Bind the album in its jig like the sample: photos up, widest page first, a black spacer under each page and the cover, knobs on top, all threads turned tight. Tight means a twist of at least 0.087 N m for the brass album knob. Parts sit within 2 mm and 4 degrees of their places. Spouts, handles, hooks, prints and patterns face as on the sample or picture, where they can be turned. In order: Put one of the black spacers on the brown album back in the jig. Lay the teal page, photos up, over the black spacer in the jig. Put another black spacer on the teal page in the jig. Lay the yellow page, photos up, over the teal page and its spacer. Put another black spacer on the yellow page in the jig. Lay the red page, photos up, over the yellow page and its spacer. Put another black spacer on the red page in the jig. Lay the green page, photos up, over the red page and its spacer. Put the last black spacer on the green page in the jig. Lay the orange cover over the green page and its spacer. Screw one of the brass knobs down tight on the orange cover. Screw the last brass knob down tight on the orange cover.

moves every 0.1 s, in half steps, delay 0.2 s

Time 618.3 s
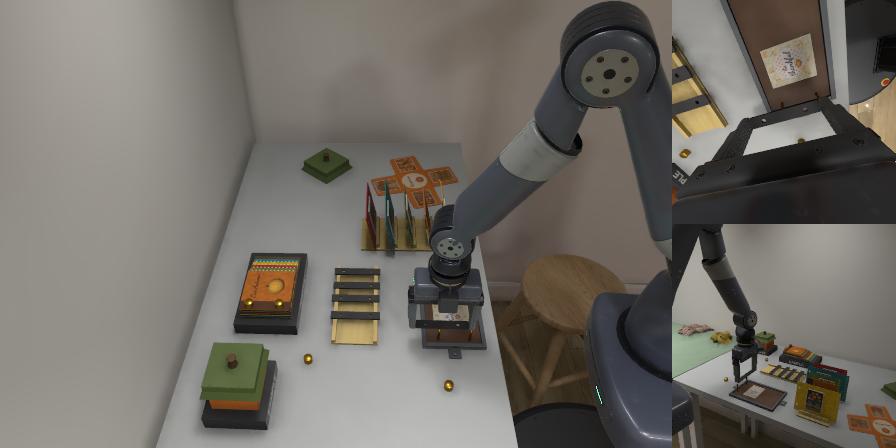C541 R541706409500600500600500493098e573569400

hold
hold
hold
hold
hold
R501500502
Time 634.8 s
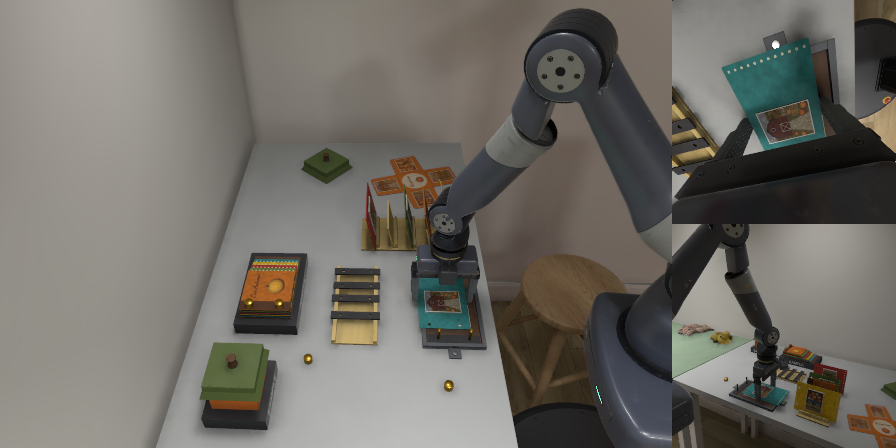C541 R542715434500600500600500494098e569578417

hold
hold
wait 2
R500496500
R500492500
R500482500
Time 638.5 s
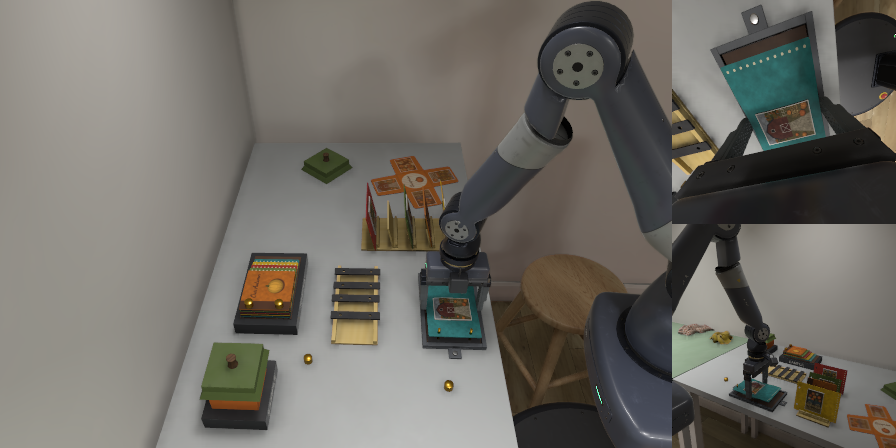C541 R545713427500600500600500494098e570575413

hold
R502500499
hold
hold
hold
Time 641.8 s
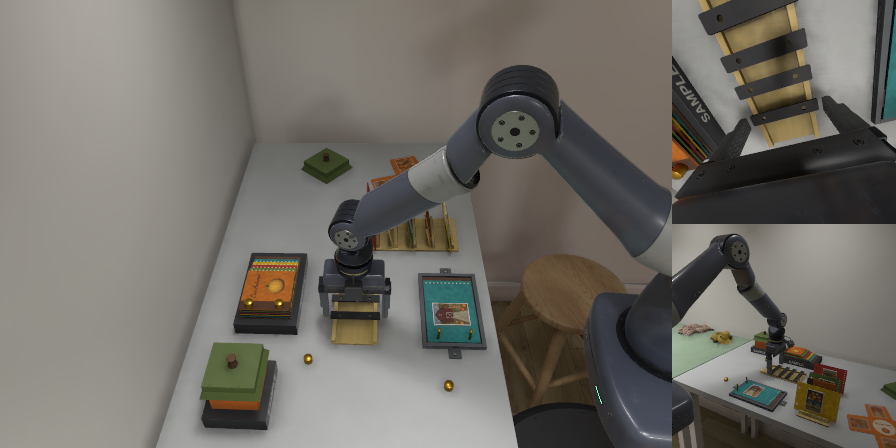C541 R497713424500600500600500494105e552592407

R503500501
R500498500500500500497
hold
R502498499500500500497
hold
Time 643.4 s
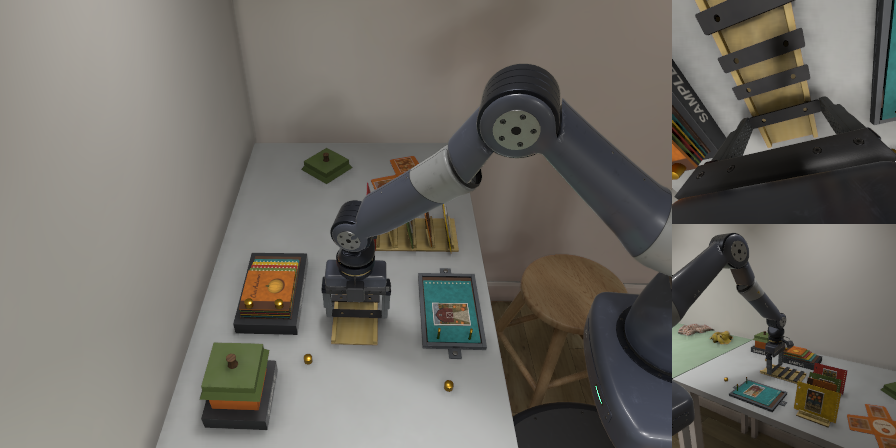C541 R500711423500600500600500494098e554589406

R582474475
R594484471
R598490470
R596496471
R591500470497500499500
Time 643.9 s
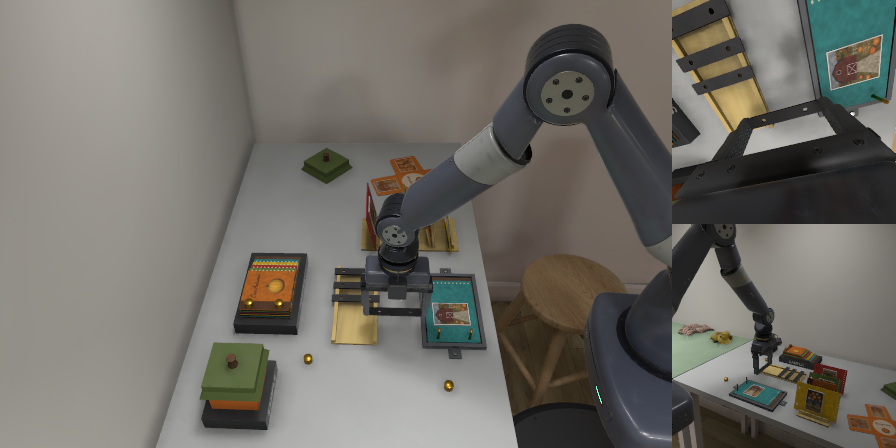C541 R521705416499600500600501494098e566575402

R582502473
R575504478
R556504484
R535504491
R518502496
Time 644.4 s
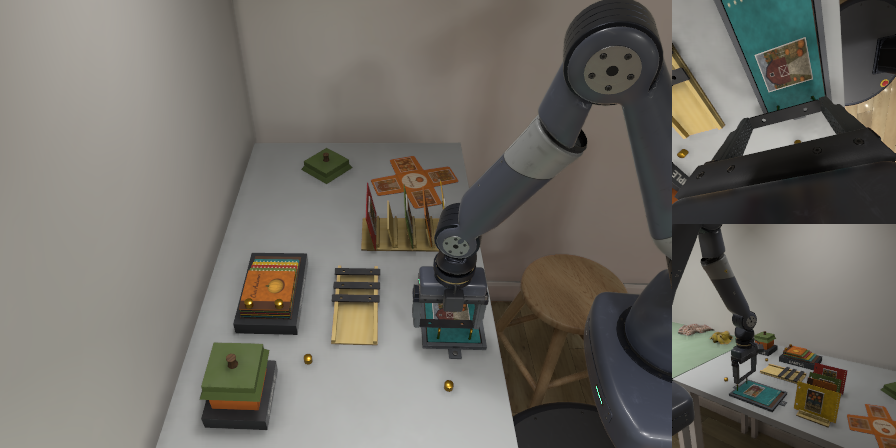C541 R542705410500600499600500494098e573569400

hold
hold
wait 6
R500502500
R500506500
R503508501
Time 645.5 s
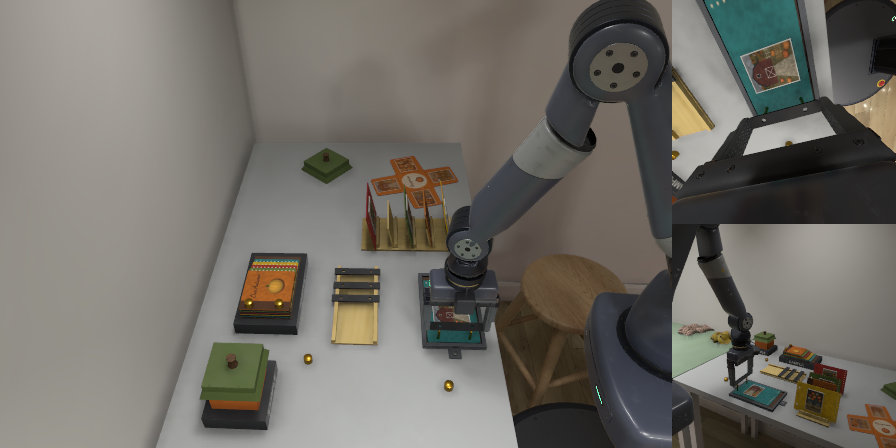C541 R544706409500600499600500494098e574569400

R503510501
R502510499
R500508500
R500506500
R500506500
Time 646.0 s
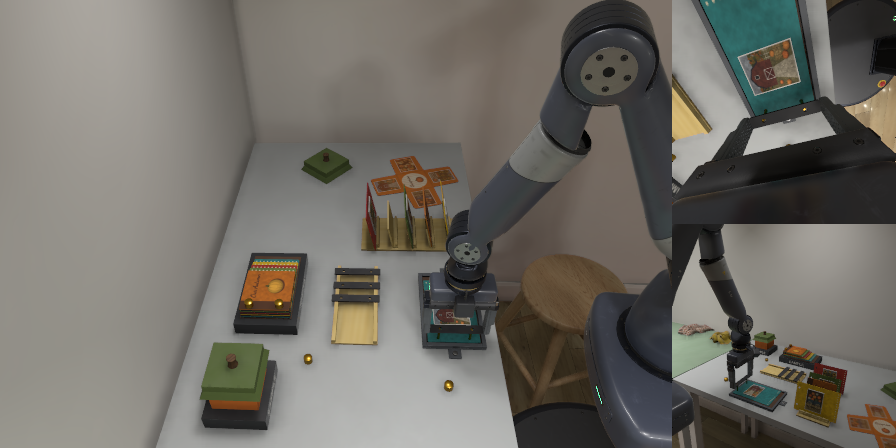C541 R544708409500600499600500494098e571570401

R500506500
R503504501
hold
hold
R502500499
R500498500
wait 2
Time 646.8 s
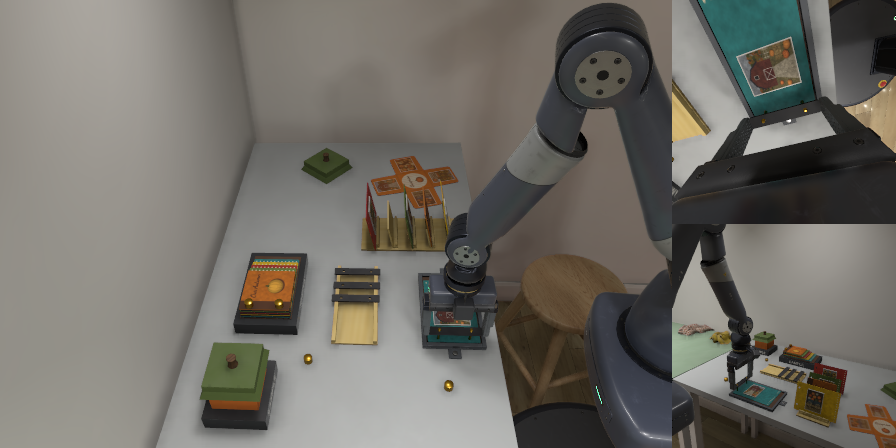C541 R544709409500600499600500494098e571571401

R503500501
R503502501
hold
R500502500
R500502500
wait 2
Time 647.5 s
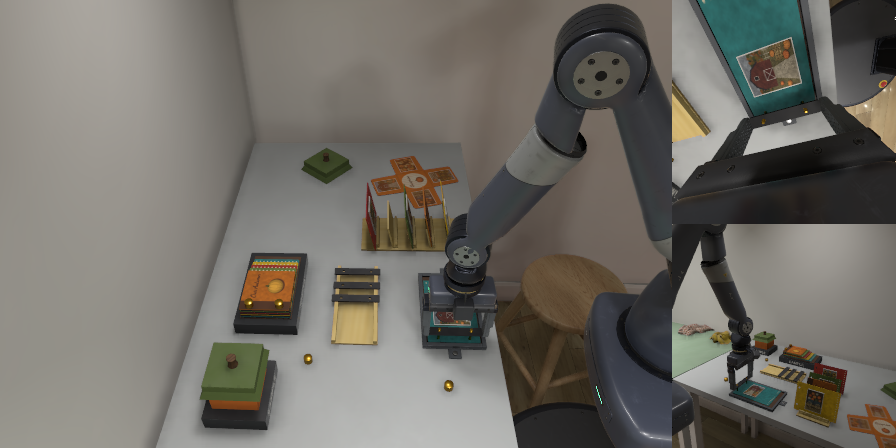C541 R544710409500600499600500494098e570571401

R502504499
R502510499
R501514502
R501516502
R502514499
R502508499500500500507
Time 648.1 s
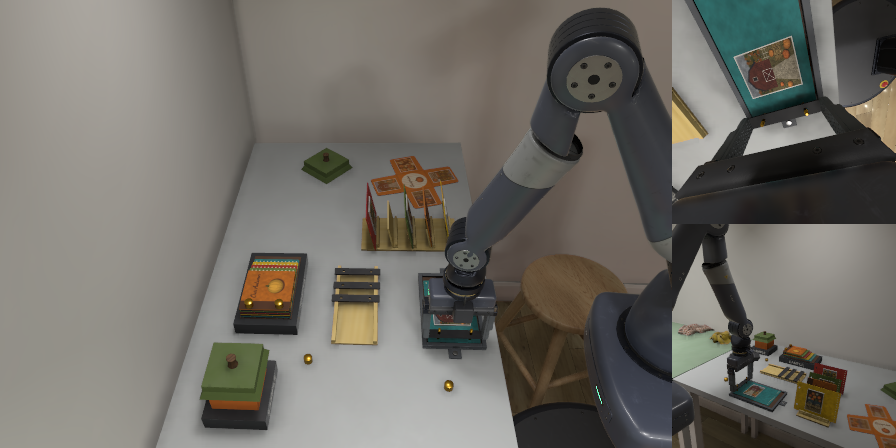C541 R544712409500600499600500494098e568573402

hold
hold
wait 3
R500488500
R501474502
R501452508
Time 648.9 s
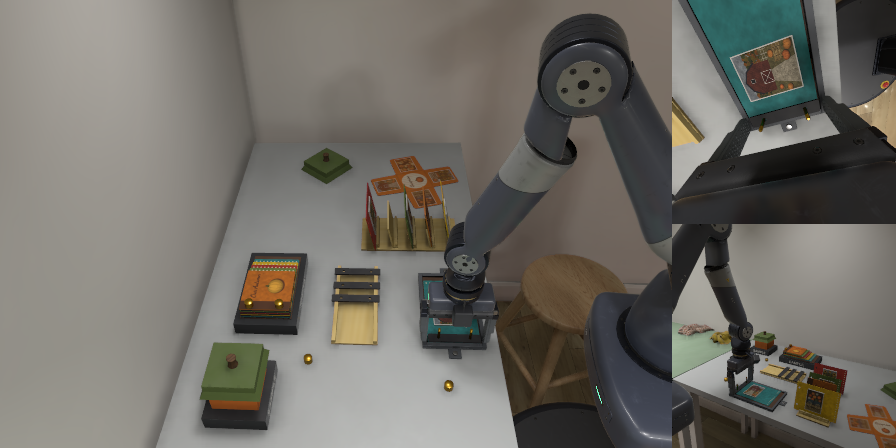C541 R544714409500600499600500494105e568574402

R502434518501500497460
R503420535501500496460
R504416551501502496460
R505422566500502494460
R503436573500500494460
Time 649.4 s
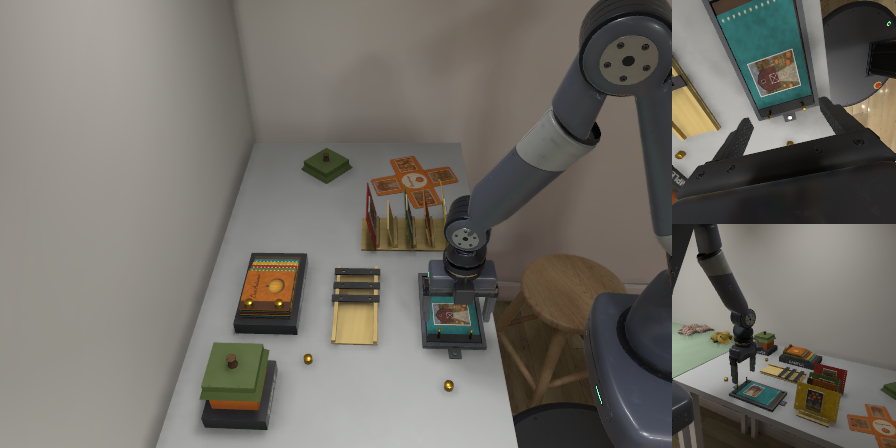C541 R544698415502600500600498494088e582564401

R502458583499500492460
R503478594499500492460
R503494600499500492467
R505498604501500491500
R505502606501500491500
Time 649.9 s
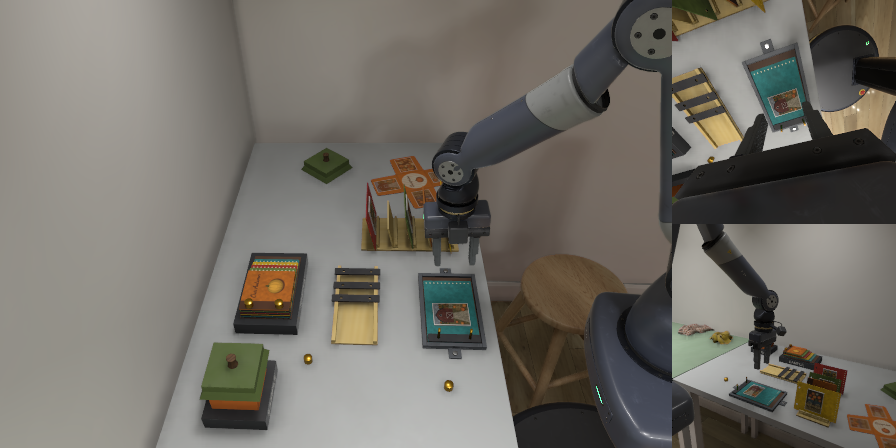C541 R545685437508600499599492493043e586564409

R505502604502500493500
R503502606502500493500
R503502604499500492500
R503502600499500492500
R505502591502500493500
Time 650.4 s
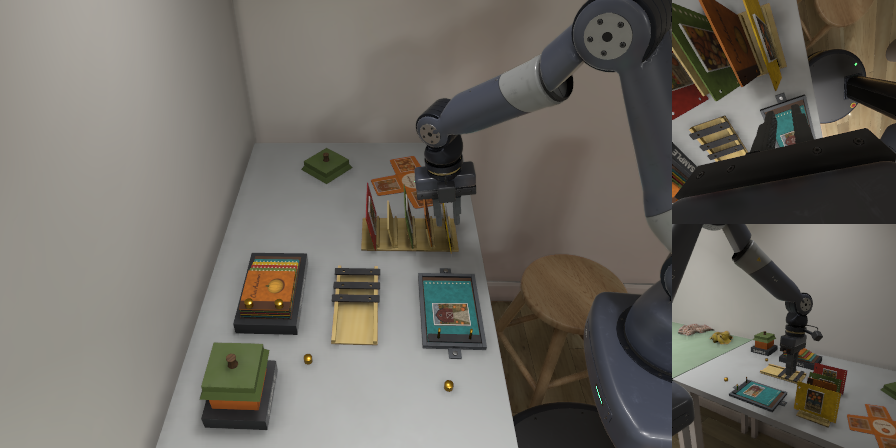C541 R546686465516599498599484493024e582573424

R504500570503500495500
R502500546
R501498521
R501498504500500500500
hold
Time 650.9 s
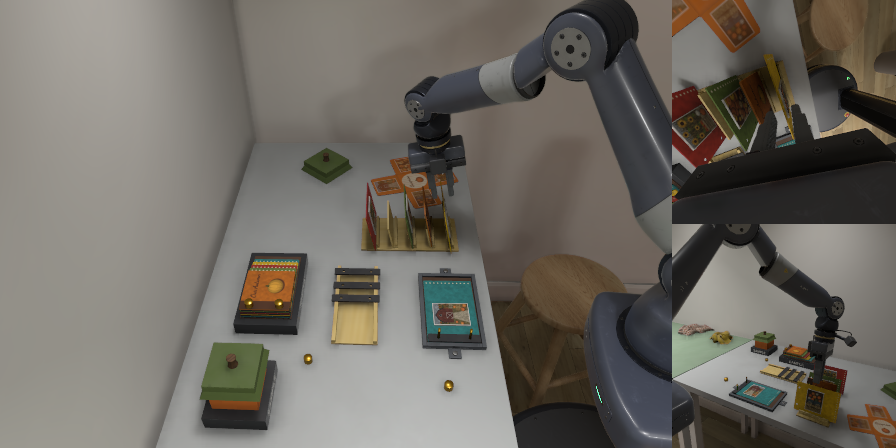C541 R547686484520598498598479493024e580580433

hold
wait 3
R499500498
hold
hold
hold
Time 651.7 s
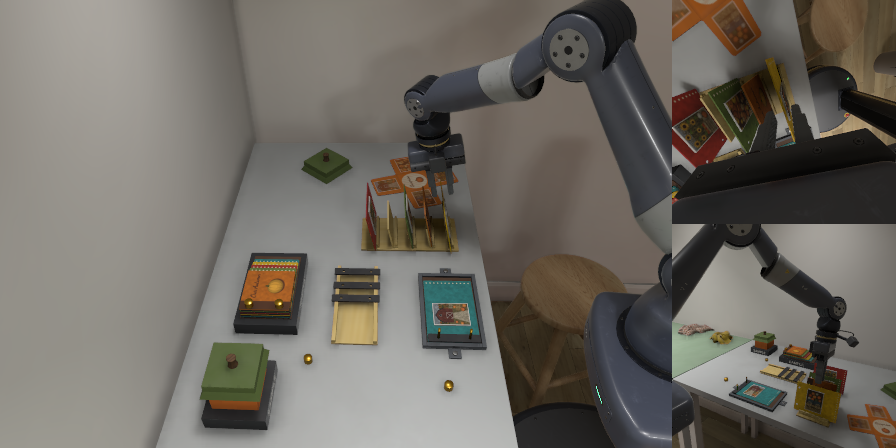C541 R547686484520598498598479493024e580580433

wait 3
R504508499500498500492
R506516498
R508524497499498498493
R508528499
R506524500
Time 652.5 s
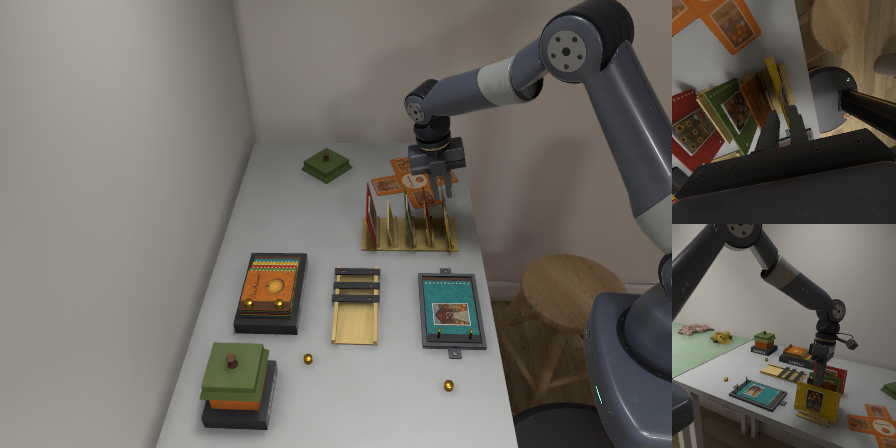C541 R547690484521598498598479495012e579581434

R506514498
R504506499
R502502499
hold
R501498497500500500495
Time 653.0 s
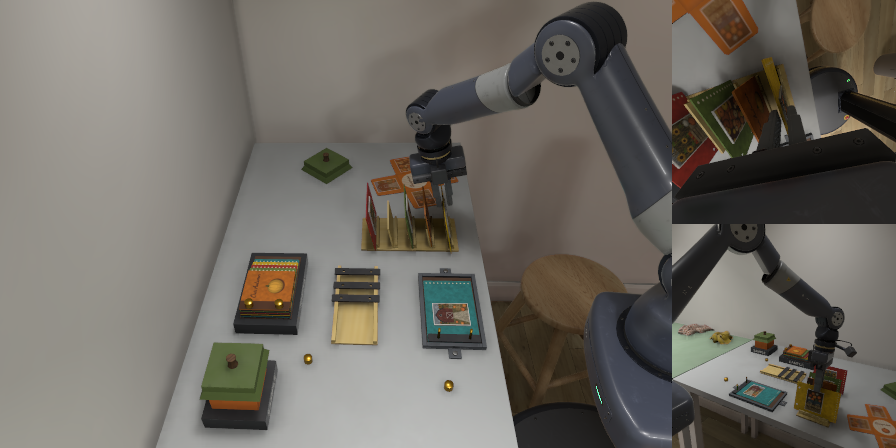C541 R548694484521598498598479495012e579583435

hold
hold
R500500500501500502497
hold
hold
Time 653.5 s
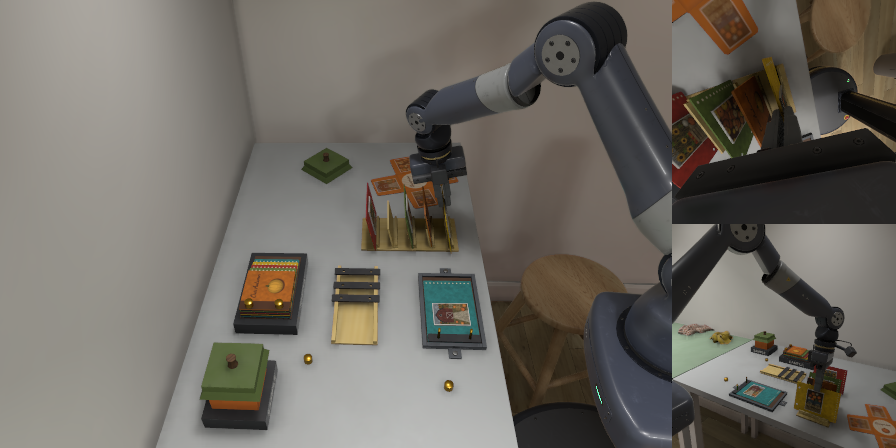C541 R548694484521598498598479495002e579583435

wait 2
R501490497
R497480492
R494474470
R494474443
R495480413
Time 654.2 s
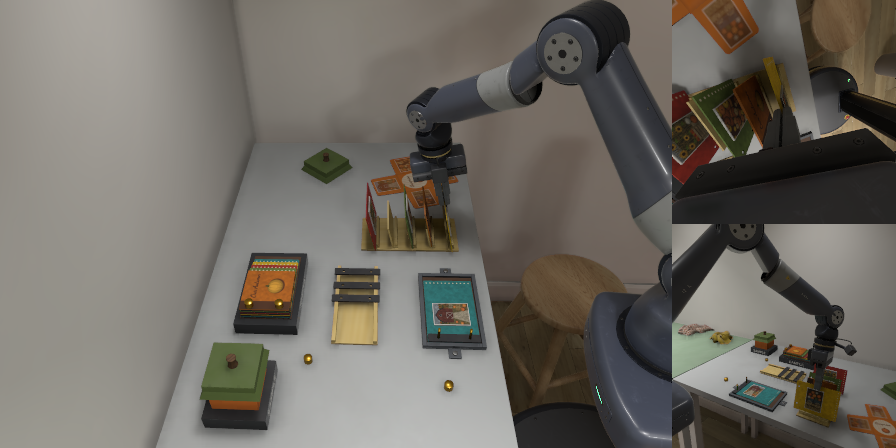C541 R548691483521598498598479495001e580580433

R495486396
R495492390499500498500
R495494394500500494500
R493500410499500485500
R492506425497502478500
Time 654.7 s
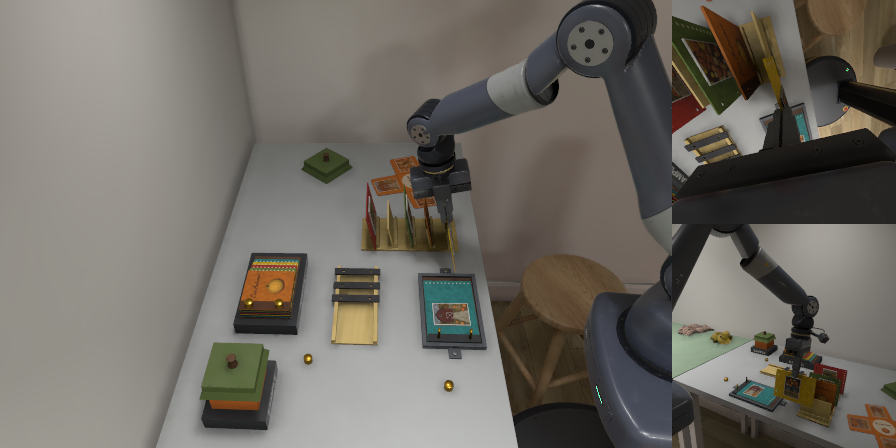C541 R546687458522598499597478495001e580571418

R491514440496502468500
R491516448498500463500
R490516451498500461500
R491514453498500463500
R492518456497500465500
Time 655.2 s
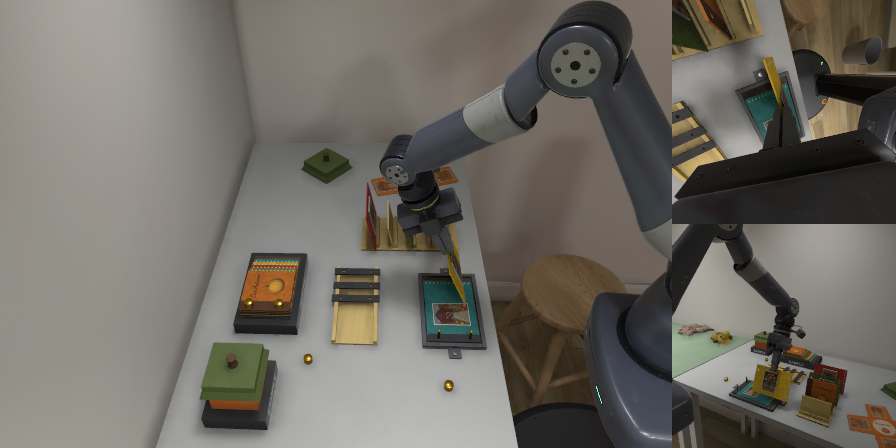C541 R544689441544590498590456495001e570576414

R491522461498502469500
R494528475498502480500
R499530485499500490500
R502522493499500496500
R501512497
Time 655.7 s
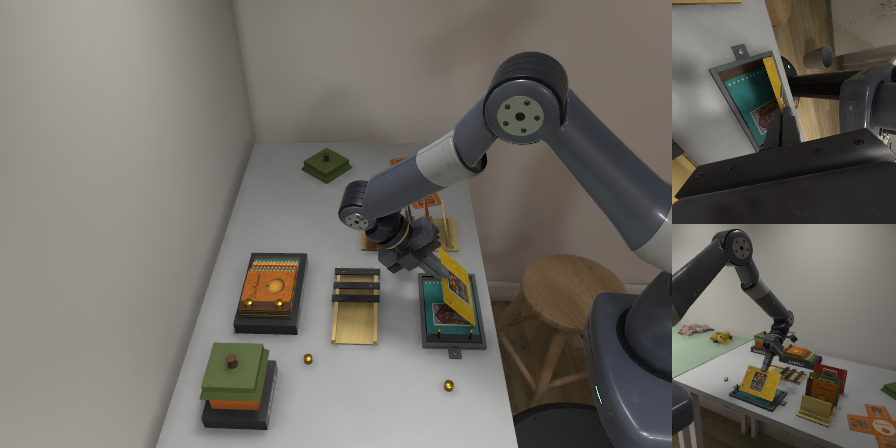C541 R541696430569573495572431496001e553592412

hold
R503502501
hold
hold
hold
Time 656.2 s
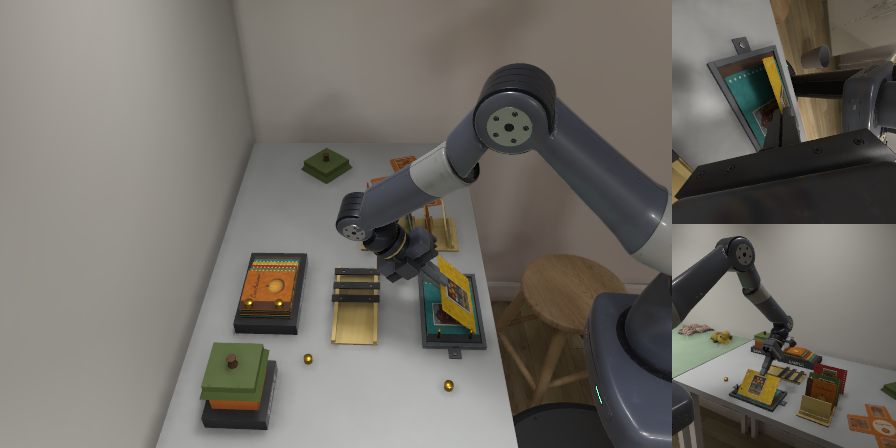C541 R541699430569572495572431496001e552594412

hold
R503498501
hold
hold
hold
R502498499500500500517
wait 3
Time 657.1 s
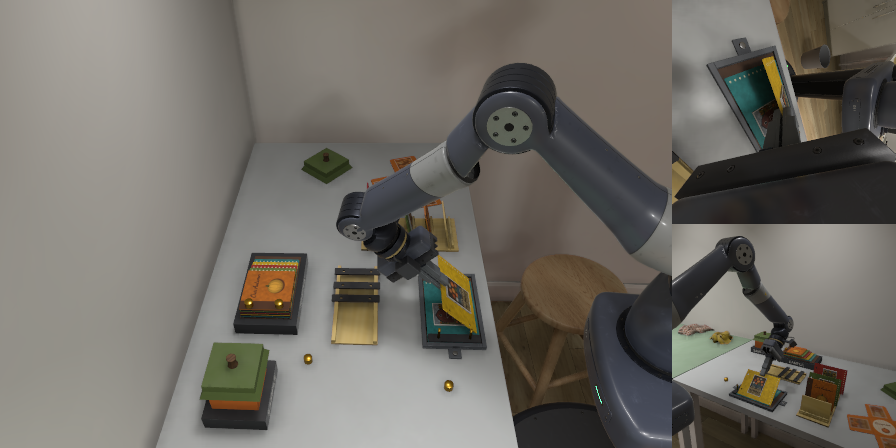C541 R541699430569572495572430496010e553593412

hold
hold
R501502502
R500504500
R496512499
R489524499
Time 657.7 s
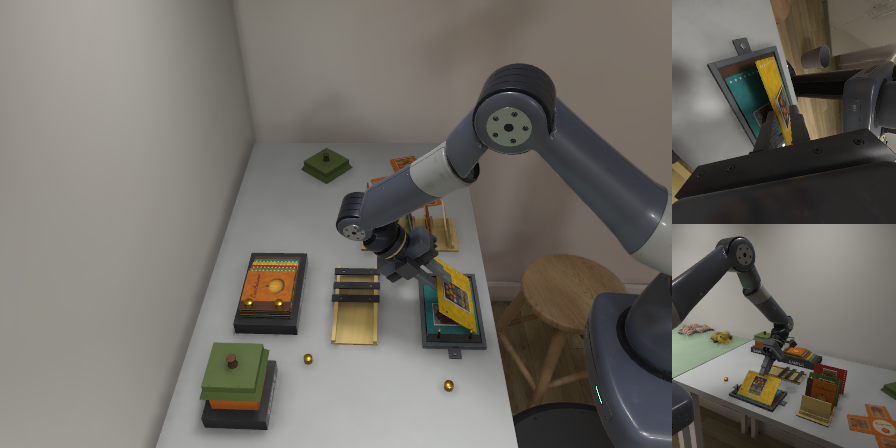C541 R541699430569572495572430496018e553594412

R485534501
R486536502
R490536501
R494532500
R492524501502500506500
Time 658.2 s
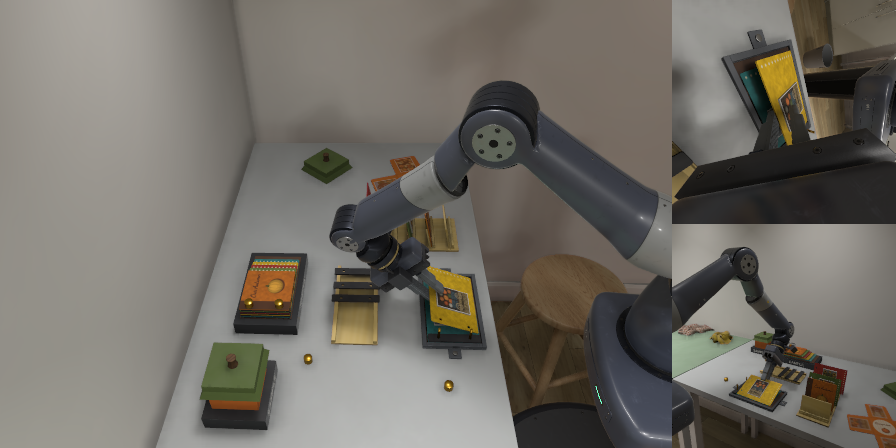C541 R537708430570572495572430496018e548602413

R484514501501500515500
R487504500502500525540
R503494501503500535540
R511492501503500541540
R521488499500500540540
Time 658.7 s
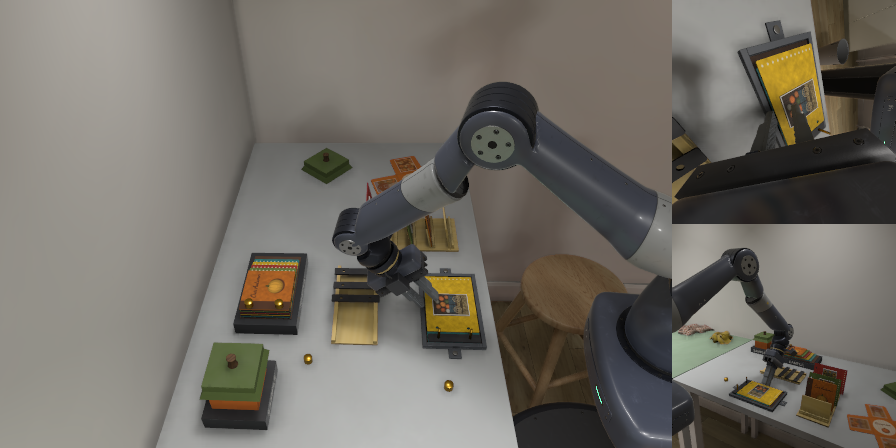C541 R535711430557582496582443495033e551597413

R523490499502500539540
R523496499502500539540
R522502497502500539540
R521506499502500537539
R521506499501500534500
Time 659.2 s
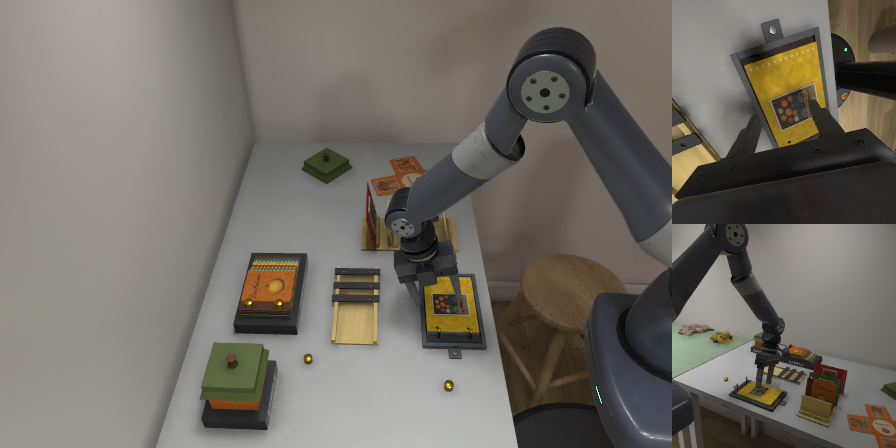C541 R540710430523597499597477494078e565580412

R521506499501500527500
R519506500502500520500
R515506499502500512500
R510504499
hold
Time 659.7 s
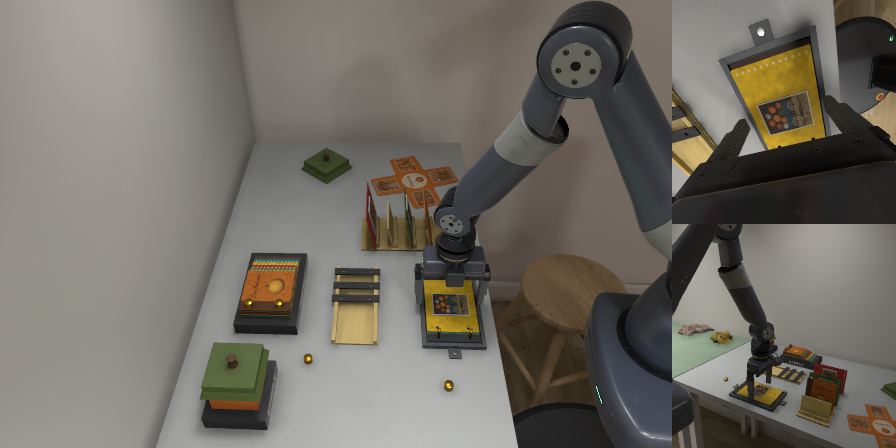C541 R545712430500600500600500494108e572575414

hold
hold
R503504501
R504508501500500500497
R504508501
R502504499500500500497
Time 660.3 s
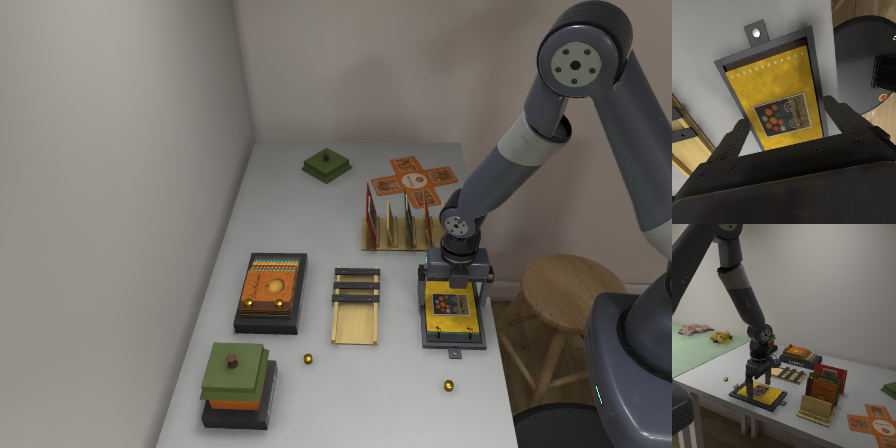C541 R546713430500600500600500494106e571575415

hold
R500500500500500500497
hold
R502500499500500500497
hold
